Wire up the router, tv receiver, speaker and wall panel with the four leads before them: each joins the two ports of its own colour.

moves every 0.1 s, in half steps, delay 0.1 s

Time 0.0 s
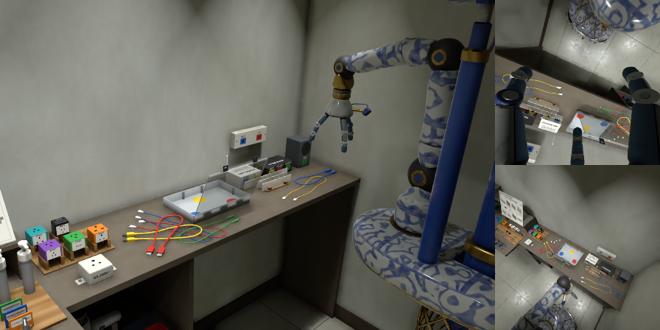C521 R580614612501600500423500436142t500418647i571541647m429541647e634532554

hold
R500498500t500506500i495497500m505497500
R500494500t500512500i490494500m510494500
R500492500t500511500i490494500m510494500
Rt500509499i491495499m509495499
Rt500506500i491495500m509495500
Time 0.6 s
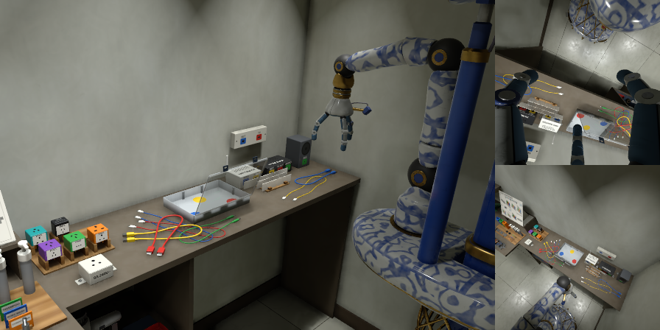C521 R580613612501600500423500436124t500430647i561535647m439535647e634532554

Rt500505500i490495500m510495500
Rt500506500i490494500m510494500
Rt500507500i490494500m510494500 B501500500
Rt500508500i490494500m510494500 B506501500
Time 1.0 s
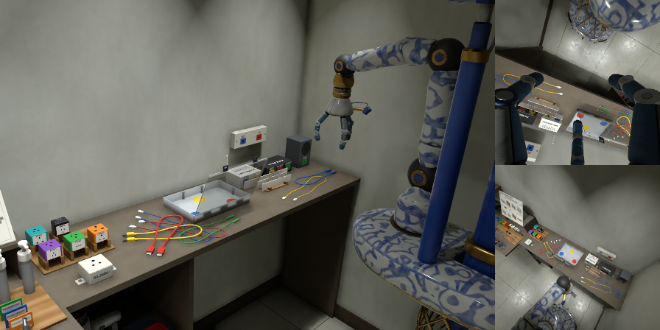C521 R580613612501600500423500436102t500437647i549529647m451529647e634532554

Rt500508500i490494500m510494500 B514502500
Rt500508500i490494500m510494500 B523504500
Rt500508500i490494500m510494500 B531505500
Rt500509500i489494500m511494500 B537505500
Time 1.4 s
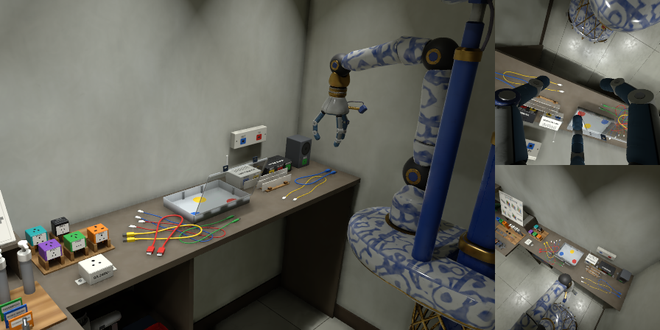C521 R575613617501600500423500436078t500447647i538522647m462522647e627532560

Rt500510500i489494500m511494500 B540506500
Rt500512500i489494500m511494500 B540506500
Rt500512500i489494500m511494500 B539506500
Rt500512500i489493500m511493500 B535505500
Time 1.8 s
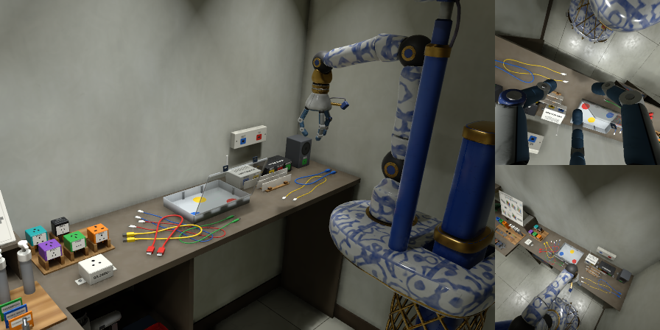C521 R561613629501600500423500436051t500459647i526515647m474515647e614532572

Rt500512500i493496500m507496500 B529504500
Rt500513500i495497500m505497500 B522503500
Rt500513500i496498500m504498500 B513502500
Rt500503499i495497498m505497498
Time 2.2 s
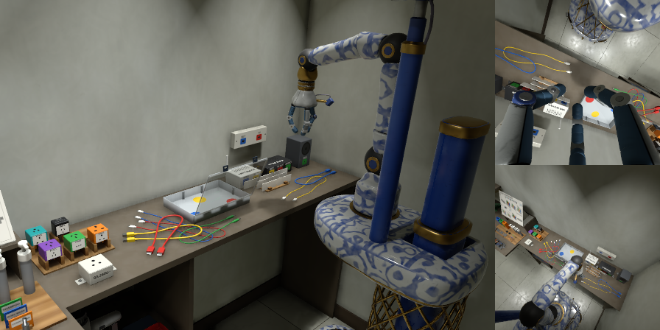C521 R553613637501600500423500436027t500475647i517510647m483510647e606532579

Rt500514493i480488488m520488488
Rt500504500i499500500m501500500
Rt500511496i490494494m510494494
Rt500516492i482490487m518490487
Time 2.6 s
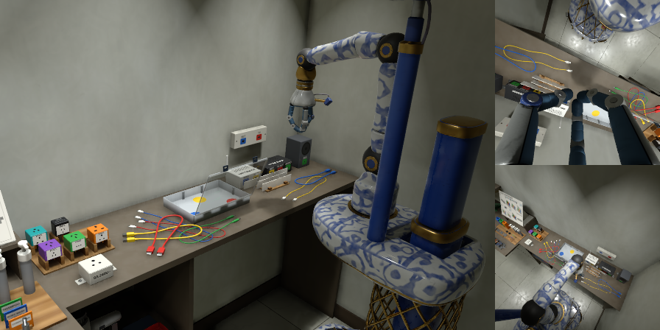C521 R553613637501600500423500436006t500485644i508504643m492504643e606532579

Rt500497502i507504503m493504503
hold
hold
R489490539501492502500t500496501i506504502m494504502
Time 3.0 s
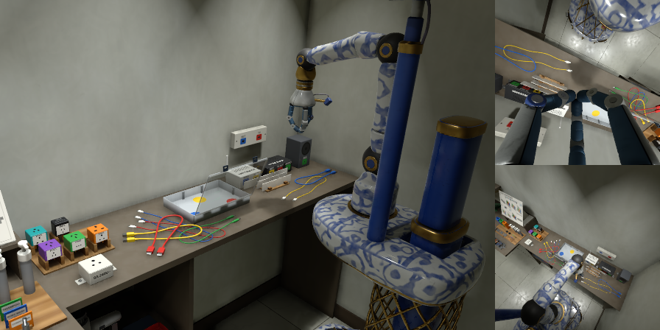C521 R552613637501600500423500436012t500484646i512506645m488506645e606532579

R475482578503486501500t500497501i503502501m497502501
R470484597503482501500t500498500
R468490598503478501500
R471510596503476501500
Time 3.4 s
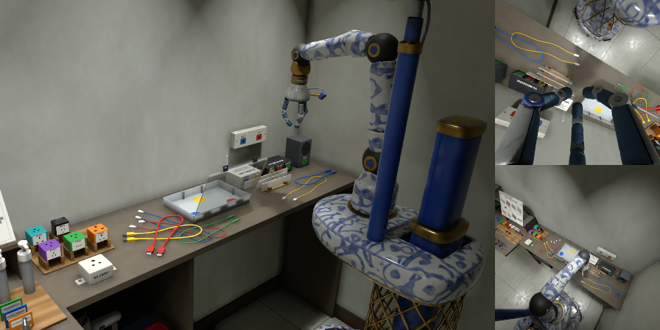C521 R547610654500600501431500428021t500481647i516509647m484509647e596535593

R473538591504476502500
R475564575504476502500
R481584558505476501500
R485596541507476503500
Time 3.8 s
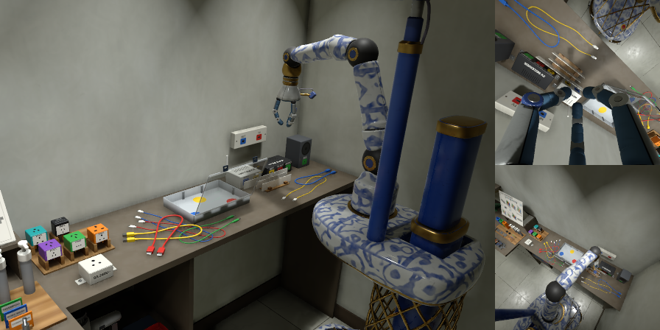C521 R542620672499600501445501416021t500481646i516509647m484509647e588541607

R491602528507476503500
R494604522508476505500
R496606516508476505500
R498608508509478507500
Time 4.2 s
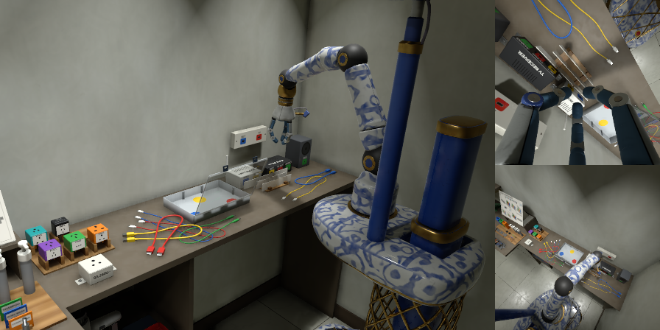C521 R540643679496600505461503408021t500481646i516509647m484509647e584547616

R499604505507480508500
R499590503506486506500
R498574501504492502500
R499542498
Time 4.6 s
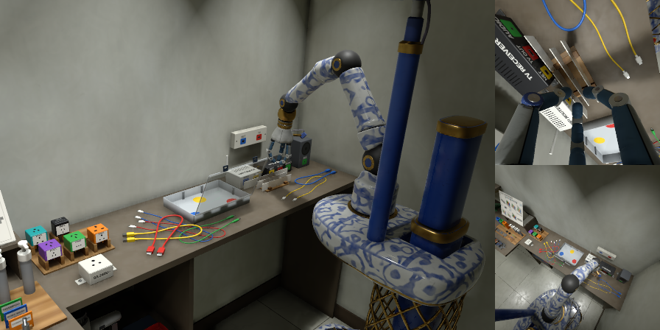C521 R539664680492599508473505404021t500481646i516509647m484509647e582553623

R502512499
R503500498501500502500
hold
hold
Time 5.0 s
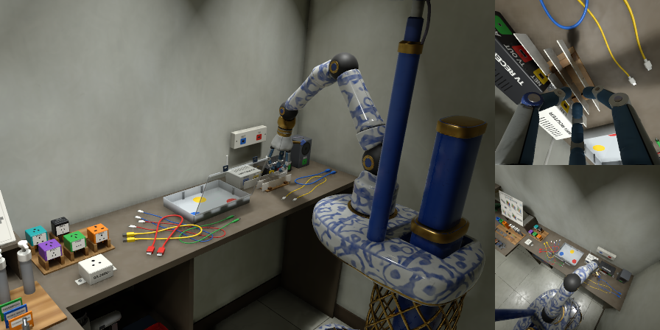C521 R539668680491599509474506404021t500481646i516509647m484509647e582553624

R499522498
R498542497503502501500
R498548497
R499542498500500500500
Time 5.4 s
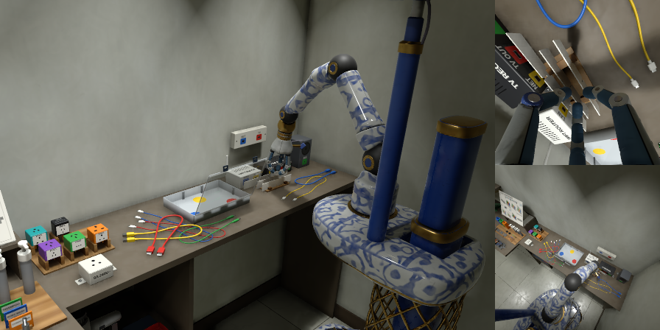C521 R539674679491599510473507404021t500481646i516509647m484509647e580556626

R500536500
R502526499
R508514490
R518504483
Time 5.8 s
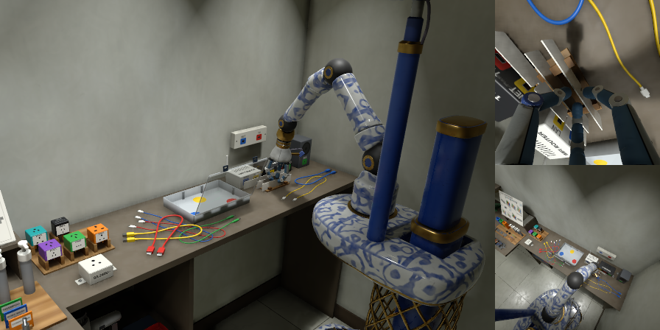C521 R539681679491599509473506404021t500481646i516509647m484509647e578558628

R525500476
R533498469
R536500462
R537500461
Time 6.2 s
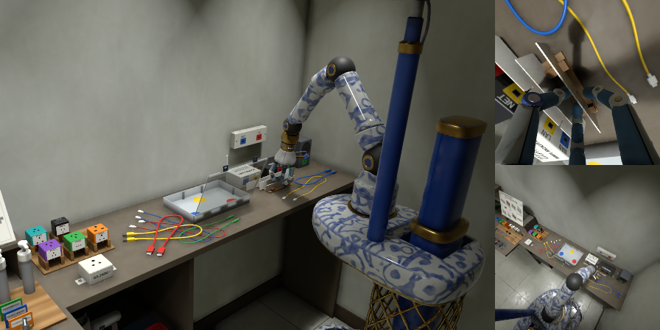C521 R545681673491599510473507404021t500481646i516509647m484509647e582554625

R539500460
R539500460
R536500462
R532500467
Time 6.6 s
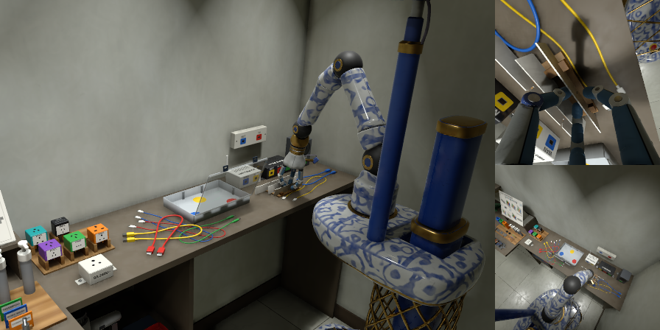C521 R554681664491599510473507404021t500481646i516509647m484509647e586550622

R527500475
R519498481
R508494493
R498486501e497494488
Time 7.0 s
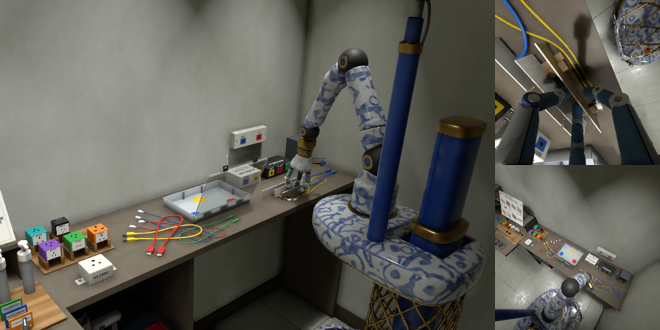C521 R559681659491599509473507404021t500481646i516509647m484509647e588548620

R496474505
R497460502t500502500i499500500m501500500
R500452500t500505498i493496497m507496497
R500450500t500501500i499500500m501500500
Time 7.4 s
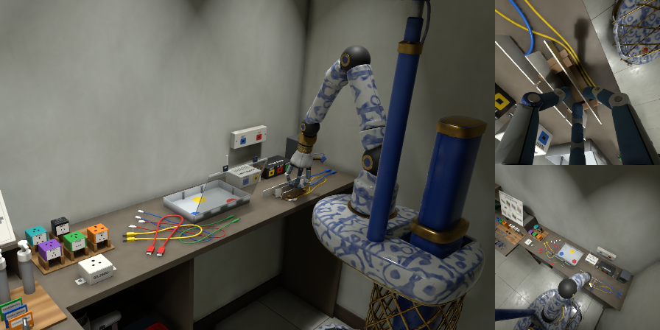C521 R558674660491599509473507404020t500482646i516509647m484509647e590544614

R500468500t500505498i492495496m508495496
R500490500t500499501i502501501m498501501
hold
hold
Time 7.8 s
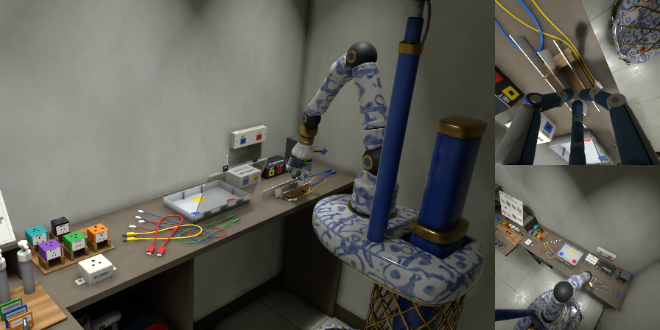C521 R558669660491599509473507404011t500485645i511506645m489506645e592542611

R493458511
R485416521502498499500
R478402518503494501500
R468402512504490500500
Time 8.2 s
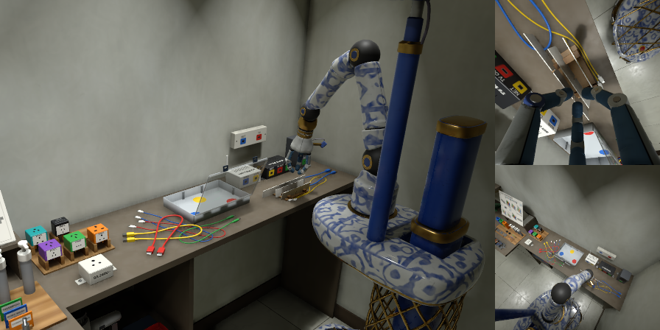C521 R556657662491599510475508404017t500483646i514508646m486508646e595539605

R456406508505484497500
R444410503507478496500
R431422497510474497500
R419432493512470497500
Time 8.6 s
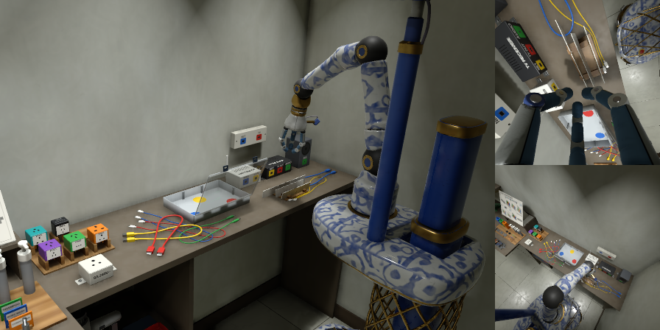C521 R545636664491599514488513402017t500483646i514508646m486508646e596537598

R411444488512468497500
R405456482512466497500
R402466477515468498500
R403474474516468500500
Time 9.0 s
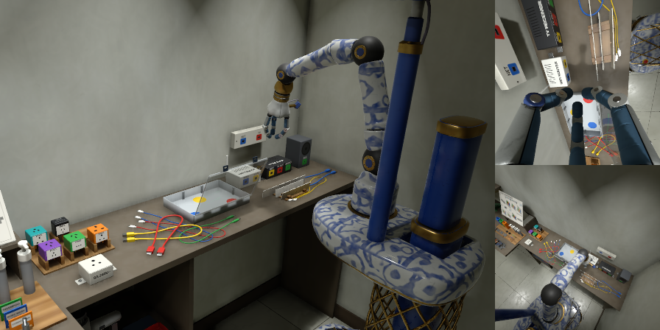C521 R525625661489597521513522403017t500483646i514508646m486508646e590538598

R402478468515468502500
R403484463514470503500
R405488459512470504500
R408490455512470504500
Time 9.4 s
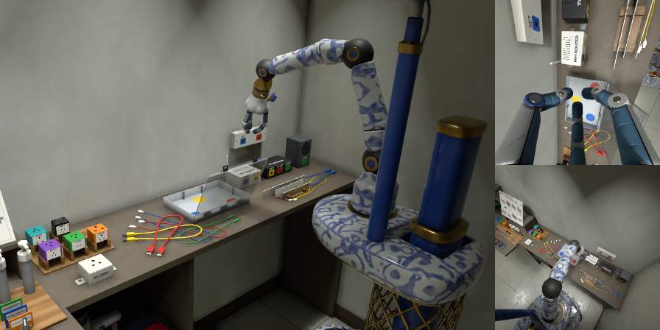C521 R503621654483594528535533412017t500483646i514508646m486508646e583540599

R409492449512472504500
R409496445512474504500
R414500442511474507500
R416500438511474507500
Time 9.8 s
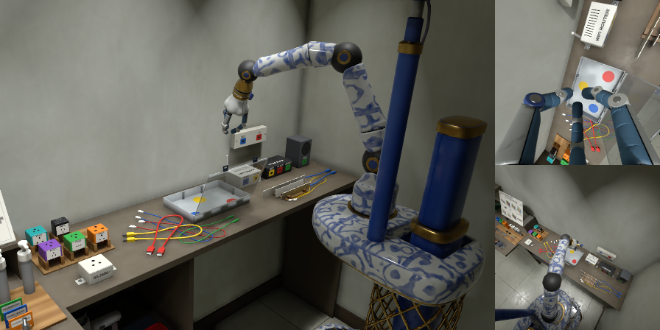C521 R485619644475592532550540423017t500483646i514508646m486508646e576543599

R419502434511474507500
R419504432510476508500
R426506430508476509500e462516479
R429510428508476509500
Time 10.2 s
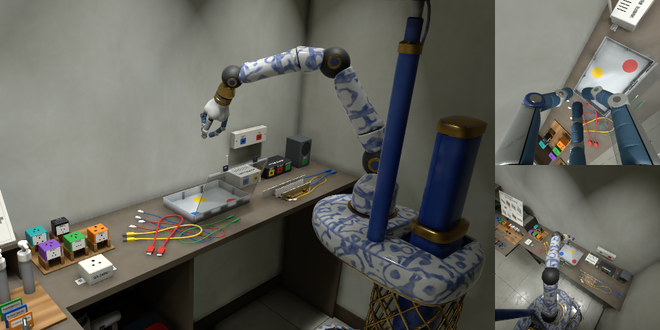C521 R464620628463587533562549439017t500483646i514508646m486508646e565548595

R430512423510478508500
R433514419507478508500
R437518419505478509500
R442522418506480510500
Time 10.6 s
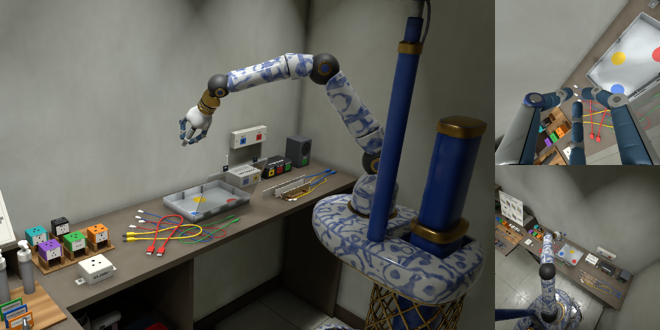C521 R448623611453583531569556454017t500483646i514508646m486508646e556553591

R443526417506480510500
R447530415506480510500
R452534417505482509500
R457542416505482509500
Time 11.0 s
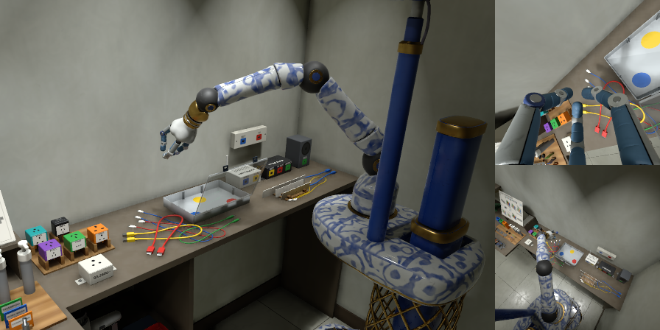C521 R436629592444578527571562467017t500483646i514508646m486508646e548559584

R461550416503482510500
R468556419502482508500
R475564427502484508500
R479574431502484508500
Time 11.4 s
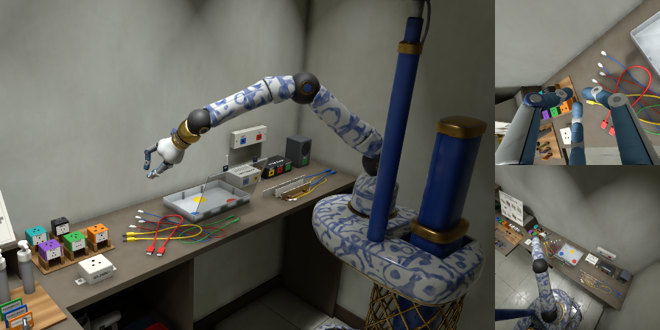C521 R427641574436574521571567478017t500483646i514508646m486508646e541567575

R487582440500486504500
R495590449499488503500
R502596461500490500500
R510596471499490498500
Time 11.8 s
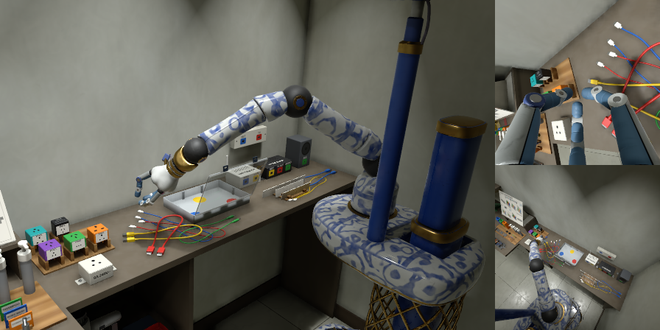C521 R425660561432572515571569486017t500483646i514508646m486508646e536576567

R515584482499492498500
R516564492498494497500
R510534497
R504512500
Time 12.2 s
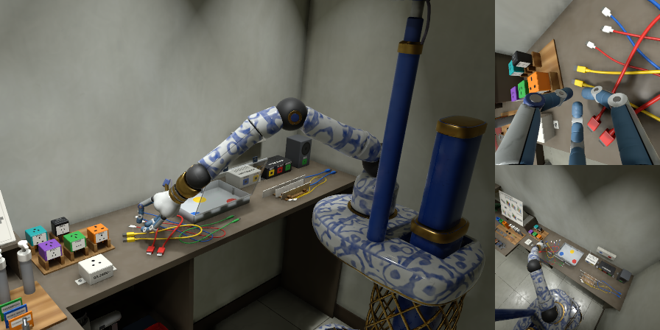C521 R427676557433573511573568489017t500483646i514508646m486508646e534581563

hold
hold
hold
hold
R484510508
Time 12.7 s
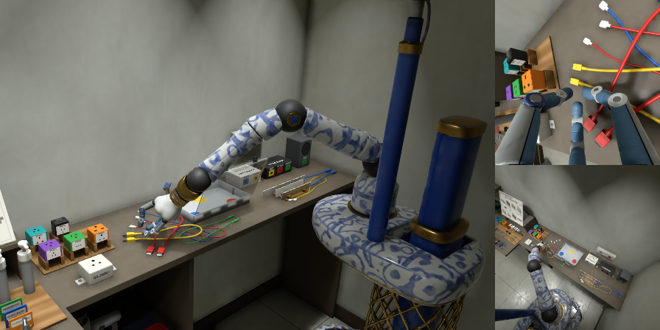C521 R428677557433574510573567489017t500483646i514508646m486508646e534581563

R467522515501502502500
R465528516
R474526511
R484522505
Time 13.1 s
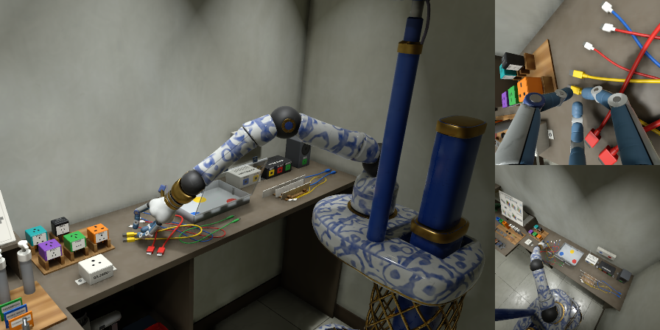C521 R422682560433574511573568489017t500483646i514508646m486508646e530591567

R492520502
R497518499
R500516500
R500510500
